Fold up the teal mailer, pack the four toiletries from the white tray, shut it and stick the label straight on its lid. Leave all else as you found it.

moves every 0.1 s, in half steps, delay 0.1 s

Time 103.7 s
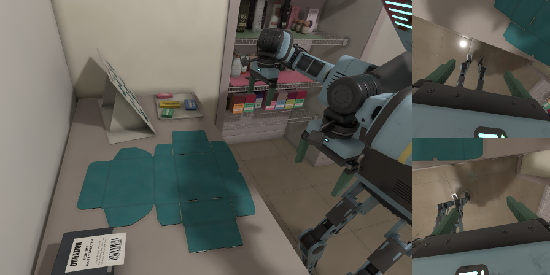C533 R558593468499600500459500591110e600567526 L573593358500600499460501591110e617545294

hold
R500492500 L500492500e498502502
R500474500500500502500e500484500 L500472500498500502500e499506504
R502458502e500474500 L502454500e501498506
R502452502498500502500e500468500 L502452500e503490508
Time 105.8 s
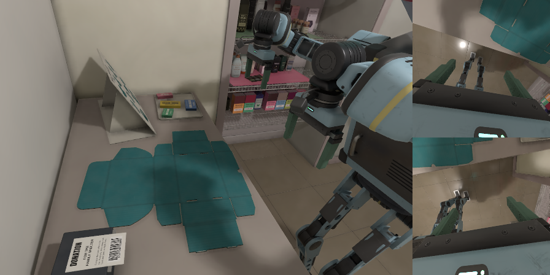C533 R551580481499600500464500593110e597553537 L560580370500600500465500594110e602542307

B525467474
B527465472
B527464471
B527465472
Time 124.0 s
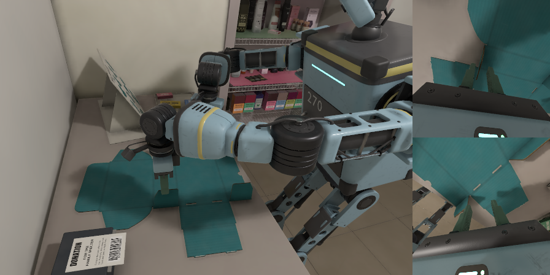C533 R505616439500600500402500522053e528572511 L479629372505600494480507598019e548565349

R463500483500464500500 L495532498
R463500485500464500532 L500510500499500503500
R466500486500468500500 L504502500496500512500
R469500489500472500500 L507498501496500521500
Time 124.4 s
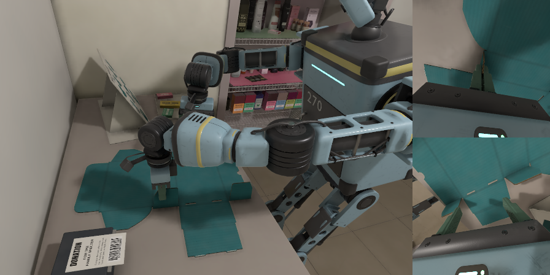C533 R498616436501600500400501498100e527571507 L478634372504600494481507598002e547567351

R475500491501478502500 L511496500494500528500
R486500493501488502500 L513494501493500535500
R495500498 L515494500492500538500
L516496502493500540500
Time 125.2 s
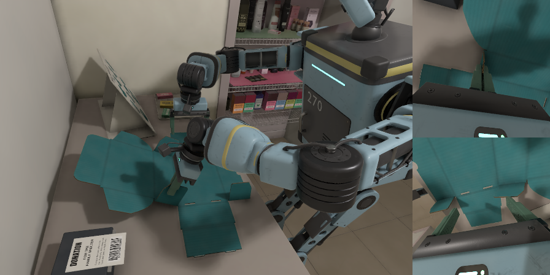C533 R493616434500600501402500481107e526570503 L483630373457589484478506597002e557563325

L520504502494500537500
L520506502494500537500
L519508503493500535500
L516508502494502528500
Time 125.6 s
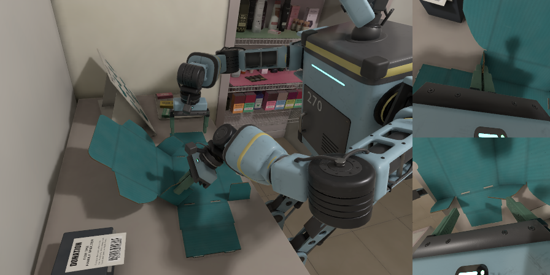C533 R493616434500600501402500481107e526570503 L488629373433572480476505597002e560566320

L514510503496502523500e504514498
L512510504498500520500e483472518
L507508501496500512500e479458522
L503508501499500503500e489478511
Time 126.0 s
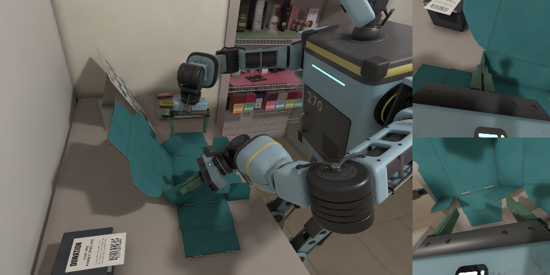C533 R493616434500600501402500481107e526570503 L491629374420555477475504597002e560566321

hold
hold
hold
hold
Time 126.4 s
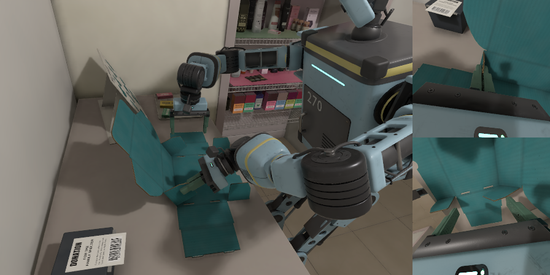C533 R493616434500600501402500481107e526570503 L491629374419554477475504597002e558563323

hold
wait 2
R494516496500498494500
R490530496502498488500
R492528497503500486500
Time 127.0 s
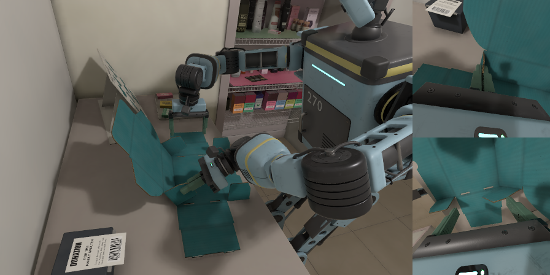C533 R492619434503600501402503481107e526570502 L491629374419554477475504597002e558563323

R495516498503500486500 L501508497502500499528
R498514501
L500504500
hold
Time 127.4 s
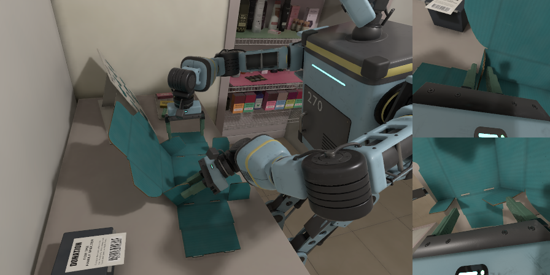C533 R491620433508600502402509481107e526571498 L491630374419554477475503597029e558563323

R510516503501500493500 L503492501500500500503
R528516506503500486500 L522466502500502496500
R548516511504500479500e502508506 L546442503503502492503
R557522513506498474500 L568450507505502491500
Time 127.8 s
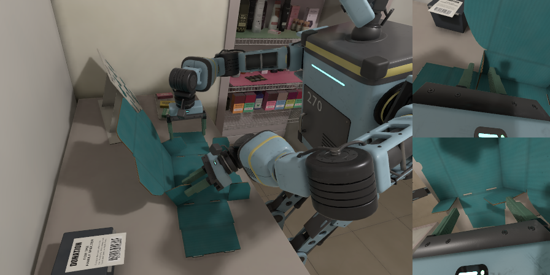C533 R494620433511599502402512481107e526571499 L495625374420556478476503597036e559561321

R557524511506498474503 L581470512505502491500
R538522508503500481500 L584488515503502492500
R515516505502500488500 L587504516503502492504
R506512504 L586522519503502490500
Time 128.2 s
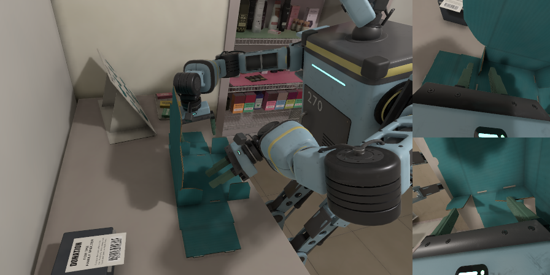C533 R502621435522597504404522481110e527573501 L513619377423561482478502598040e562556316

L581536519503502490500
L572552518505502491500
L561558516503502492500
L537538511502502495500
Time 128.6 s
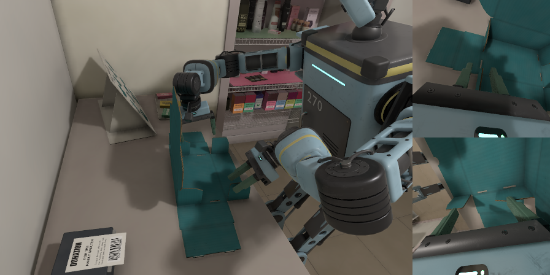C533 R502621435522597504405523481110e527573501 L530628381427567485480500598040e562563317

hold
hold
hold
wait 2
L497502499
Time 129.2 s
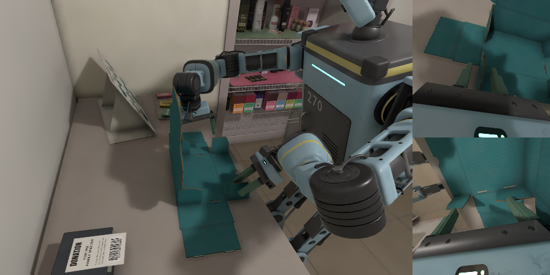C533 R502621435522597504405523481110e527573501 L534631382428568486480500598040e562567318

hold
hold
L498500501
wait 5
L499540503500498500480e481498523
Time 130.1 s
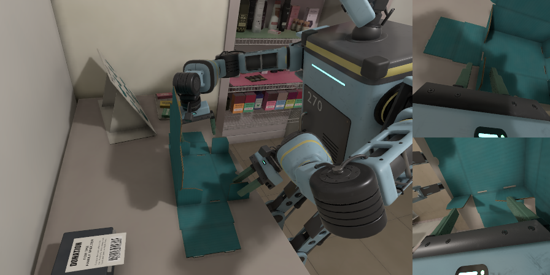C533 R502621435522597504405523481110e527573501 L533631382428568486480500598040e562567318

L499572503500498500460e461484553
L498552501e468482543
hold
hold
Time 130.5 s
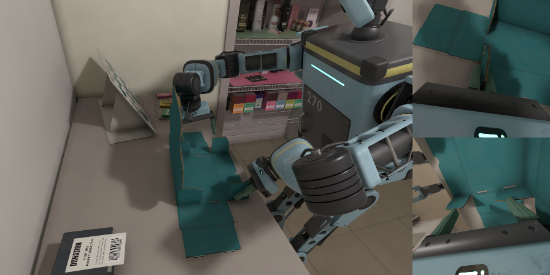C533 R502621435522597504405523481109e527573501 L533641382428568485480500598003e557565325

L500500500500500496500
L497498499502500484500
L495494498505500470500
L493492499508500462500
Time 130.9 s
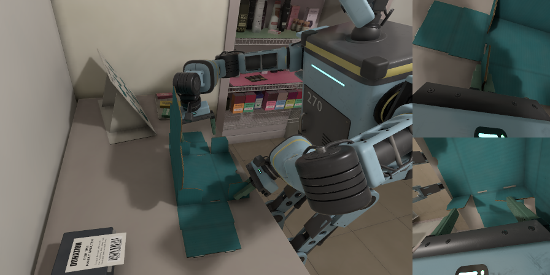C533 R502621435523597504405523481109e527573501 L533640382434574486480500598002e557563324

L493492499508498462500
L491492499508498462500
L491494499508498462500
L490494497508498462500
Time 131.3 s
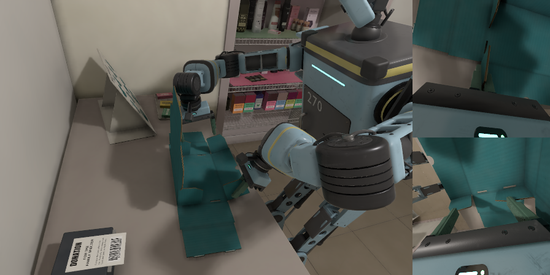C533 R502621435523597504405523481109e527573501 L532639382458590491480501598002e560553319

L488494498508498462500
L488496498510498461500
L489496500508498462500
L489496500508500462500
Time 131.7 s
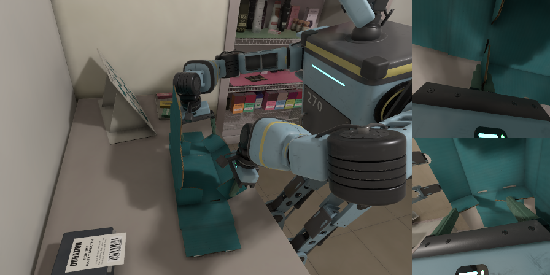C533 R502621435523597504404523481109e527573501 L530637381486599497480500598002e561548318

L489498500508500462500
L488500498508500462500
L489500500508500462500
L489500500508500462500e483522527
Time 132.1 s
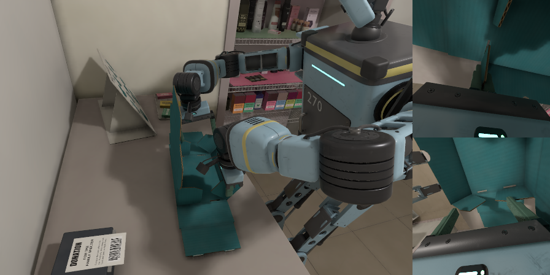C533 R502621435523597505404523481109e527573501 L527637381514599503480500598002e559551320

L489500500508500462500e481524532
L489502500508500462500
R504514500500500496500 L489504500510500461500
R506520500500500504500 L489504500510500461500
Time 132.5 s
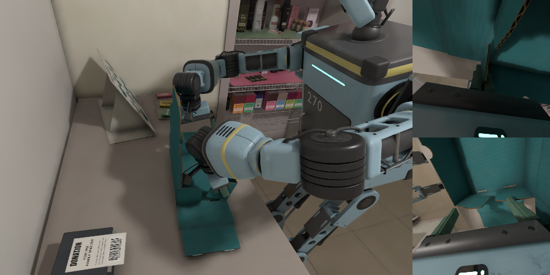C533 R502621435522597504404523482109e527573501 L525637380545589509479500598002e554558329

R506526500497502514500 L492502501509500464500
R507532501496502521500 L494502502505500476500
R510536503496498523500
R510532503498498512500
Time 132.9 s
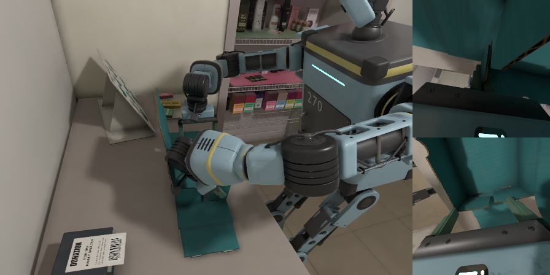C533 R502624435505600501402505483109e528574505 L523637380559580512479500598002e552564335

R508528503 L501498502503500497528
hold
hold
L500502500
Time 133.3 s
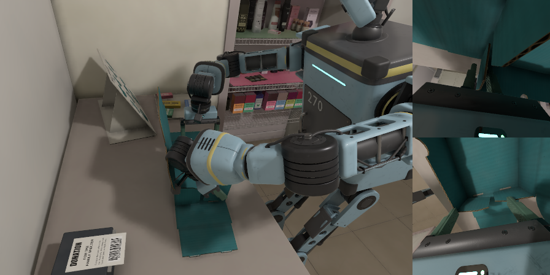C533 R503624435503600500402503483110e528575507 L524637380559580513479499598030e552564335

R499526503 L497496499498500501500
R494528502 L488464496495500513500
R487528501503500501486 L477430492494500528500
L472418484493500535500e520420455
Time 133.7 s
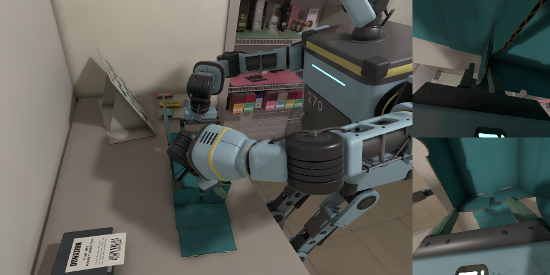C533 R502624435504600500402504483110e528575507 L522629379550586511479500598030e553557331

L473430470492500533492e527430454
L475458445492500533500e536448444
L481490421492500534487e546468433
L483510412492500533500e552484431
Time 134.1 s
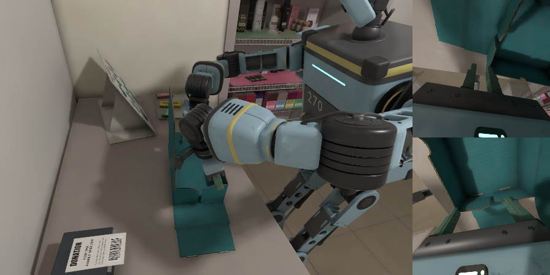C533 R501624435504600500402504483097e528575506 L517619368525597505479500598009e561545319

R500528504501500502500 L484520414492500533491e554492437
L487532417493500531500e552504442
L487538415495500526500e549510450
L486546413497500514500
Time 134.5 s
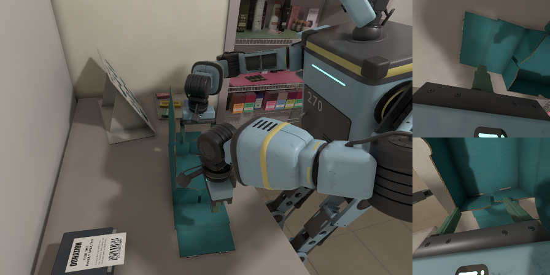C533 R501624435505600500402505483097e528575506 L514626349502600501479500598000e572546306

L485548411
L486562419
L488570434
L493564462
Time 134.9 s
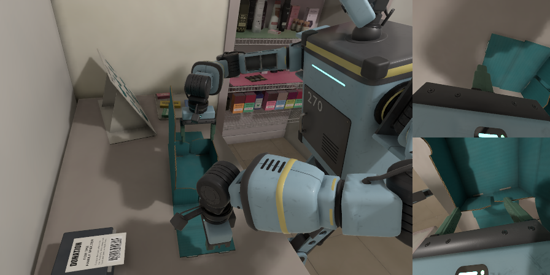C533 R501624435505600500402505483097e528575506 L512638331500600501479500598000e576553302

L497550486
L497528499
hold
hold
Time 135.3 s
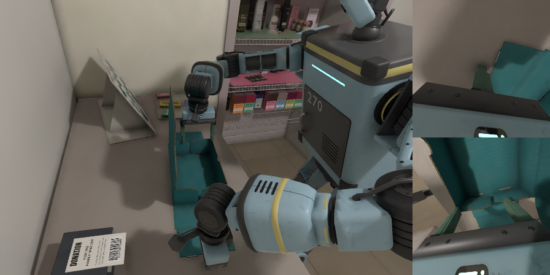C533 R501624435505600500402504483097e528575506 L512645330500600500479500598000e575556302

hold
hold
L497502503
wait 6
L493502514500502500500
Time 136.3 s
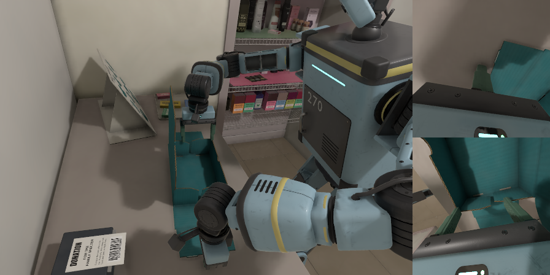C533 R501624435505600500402505483097e528575506 L512645330500600500479500598000e575556303

L488502524500506500500
L489502526
L492498518e489492511
L493482516
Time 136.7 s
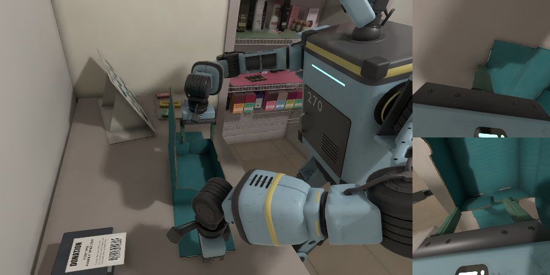C533 R501624435505600500402505483097e528575506 L510645334500600499482501598000e573556305

L493464520
L495458524
L494458528
L492460533
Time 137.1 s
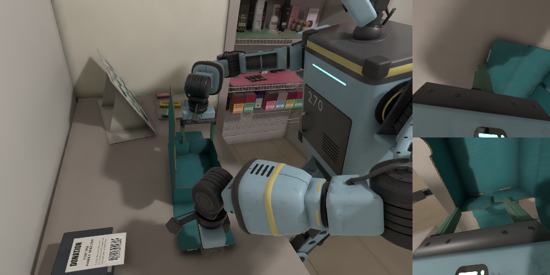C533 R501624435504600501402505483097e528575506 L510637336500600499481501598000e573551305

L491464541503500501510
L490472545
L490484545504502498530
L491506542504502498500
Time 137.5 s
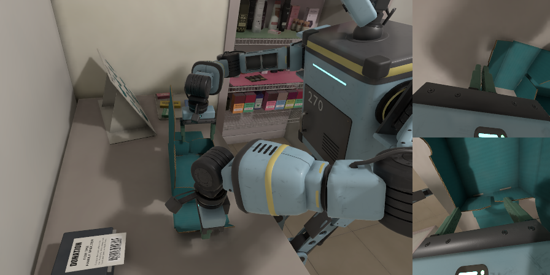C533 R501624435504600501402504483097e528575506 L509629341499600498481501598008e572548306

L491512532502500499527
R500528500 L491488532500500504500
L491464541501500508514
L487460557515500509500e499482503
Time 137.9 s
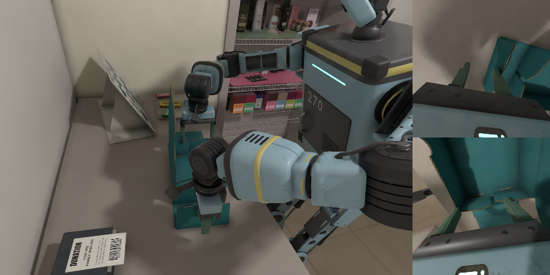C533 R501624435505600501402505483097e528575506 L507629349499600499482500598050e568548309

L482474572528500510507e500498500
L481494581532498515500e501514497
L480508584530496520500e497520499
L480524584517494525500
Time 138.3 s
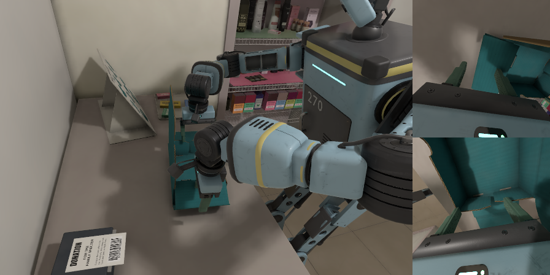C533 R501624435505600501402505483097e528575506 L505622365489598516482482597064e568547310

L481528579503494529500
L488518550499496518500
L496510517500498506497
hold
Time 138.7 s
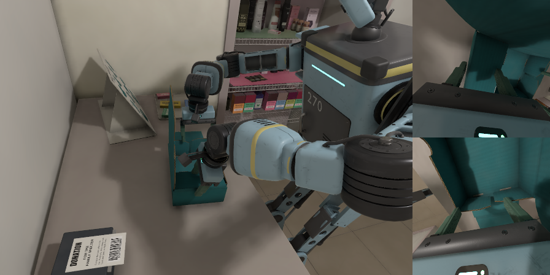C533 R501624435505600501402505483097e528575506 L502627381471593522482473595064e565550313

hold
hold
hold
L496514500489498509485
L494526502478496520500
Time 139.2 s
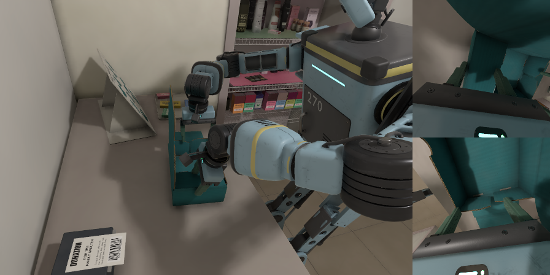C533 R501624435504600501402505483097e528575506 L502627380469593521482473595056e564549314

L495540504475496523500
L495550498472496522494
L498544486469496519500
L501536480470498517490
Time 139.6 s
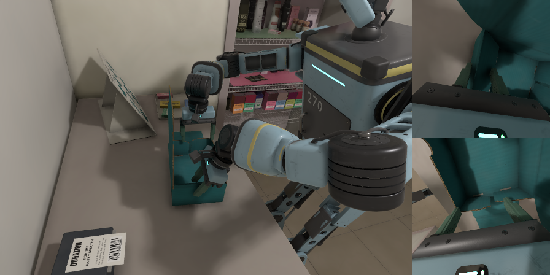C533 R501624435504600501402504483097e528575506 L501634380453588501483489598040e560552319

L500518478480500510481
L502508478492500501469
L499504481497498499500
L498500490
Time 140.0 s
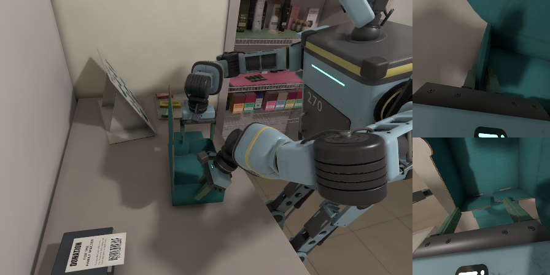C533 R501624435504600500402504483097e528575506 L502637378447585491483500599015e559553320

hold
hold
L496498495
hold
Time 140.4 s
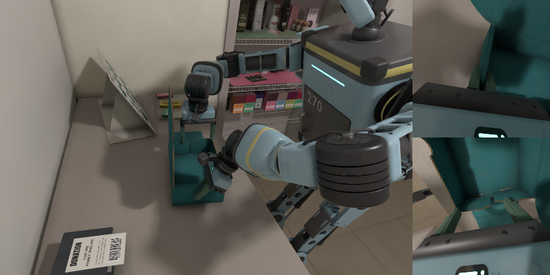C533 R501624435504600500402504483097e528575506 L502637377448585491483500599009e559553320

hold
hold
L496514500500498500506
L496528500
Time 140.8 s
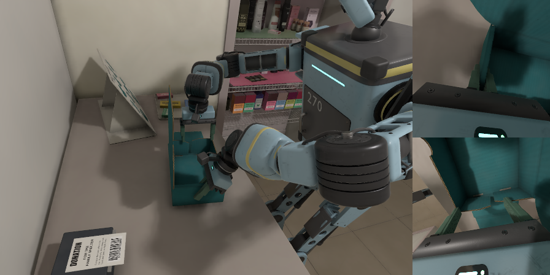C533 R501624435504600500402504483097e528575506 L502637377448585491483500599008e559553320

L497538499496498500506
L497548497488498498500
L498552496482498494506e478518535
L500552494478498494518e474516543
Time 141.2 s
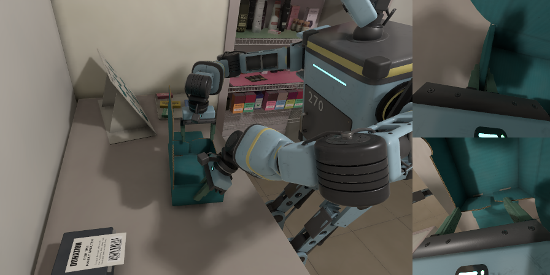C533 R502624435504600500402504483096e528575506 L502638376447584488483503599011e558554323

L499550492478498494500
R500528500 L498540490480496498500
R500520496 L496538491486496502500
R498510494501502502497 L494536496491496504496
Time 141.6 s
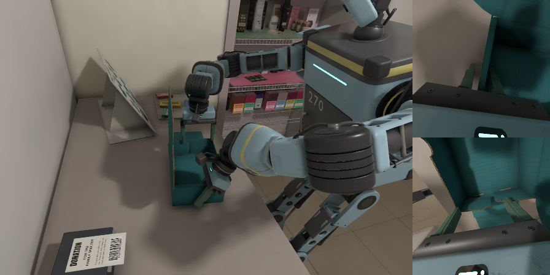C533 R502624435504600501402504483097e528575506 L503641375452585480484514598028e555553327

R481490497501510502500 L492526506501496508500
R461470505499522503497 L489518511509496511500
R455466516499532503497 L490516506505496511500
R465480530501536502497 L494518500
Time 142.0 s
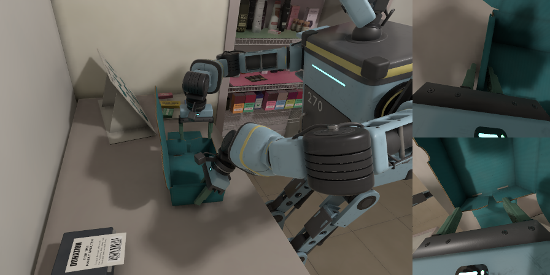C533 R498621435503600501401504490092e527574505 L502640377452586485484509598024e556553325

R475498538501536502497e504490526
R481512544501538502497
R486518545500538500497 L497520499497498503500
R485520543500536500497
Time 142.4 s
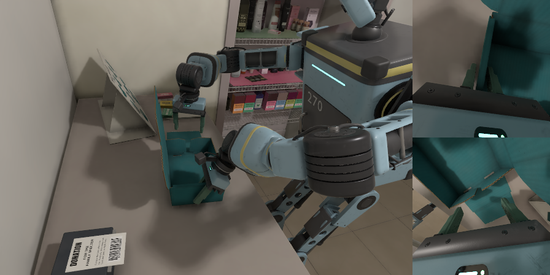C533 R492620444502600500402502522085e529572512 L502640377450585485484508598024e556553325

R485520543501536502497
R486522545501536502497
R486522545500536500497
R485520543500538500497
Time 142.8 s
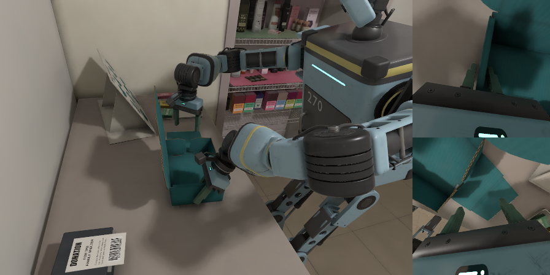C533 R489623454502600500413502548079e531574519 L502640377450586485484508598024e556553325

R485520543501538502497
R486520545501536502497
R486520545502536499497
R486522545502538499497
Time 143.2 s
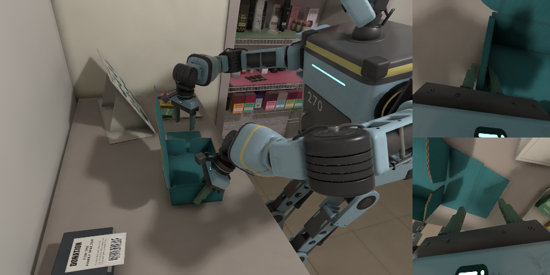C533 R486627462501600499427501569074e534576524 L502640377450586485484508598024e556553325

R486520545501538502497
R487520542501536502497e512500525
R487524542500536500497
R486528540500536500497
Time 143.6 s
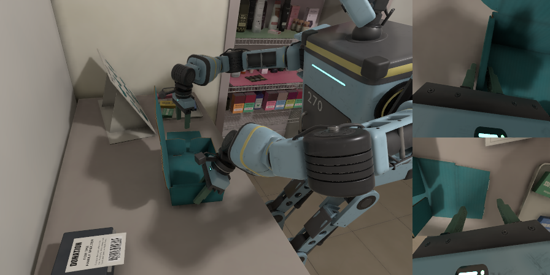C533 R483630472500600500450500587068e536577528 L502640377450586485484508598024e556553325

R491536530501536502497
R493542520501534502497 L497520497
R496546510500526500497
R497542503500514500497
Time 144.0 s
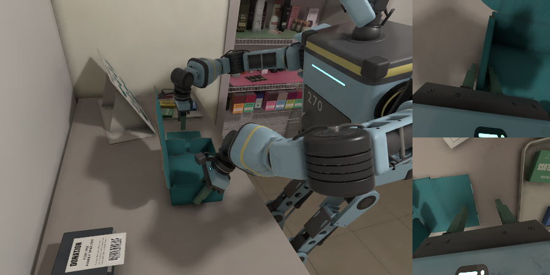C533 R481638479500600500476500597062e539580531 L502640377451586485484508598024e556553325

R498528501502506499497
R498510501502502499497
R498510501502500499497
R499510503502500499497
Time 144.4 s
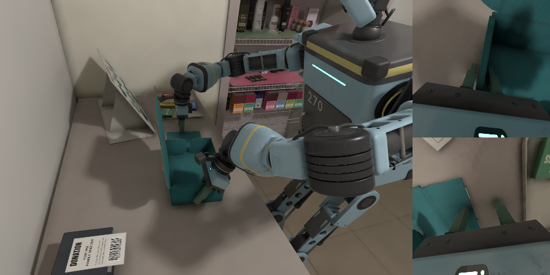C533 R481642479500600500483500599057e539582530 L502640377450586485483508598024e556553325

R499510503502500499497
R498510505503500501497
R498508505503500501497
R499508507504500498497
